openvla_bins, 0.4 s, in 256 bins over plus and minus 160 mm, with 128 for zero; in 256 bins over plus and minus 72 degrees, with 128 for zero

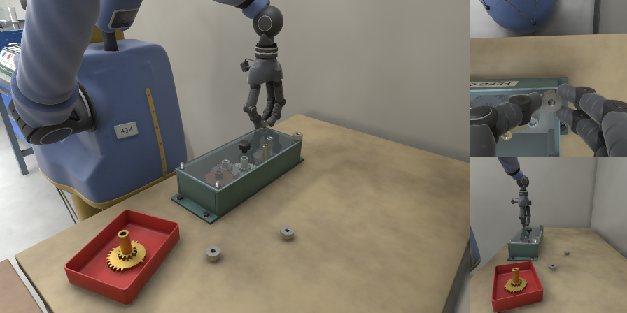R 80 -107 938, -1 88 48, 73 -32 60, 17, tips 0 -20 177, 15 20 178, -15 20 178. Base. Camera 1283, 0 -88 -48

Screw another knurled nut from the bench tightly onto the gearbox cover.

127 128 129 128 167 149 25 128 118 131 128 137 131 128 136 130 128 128 128
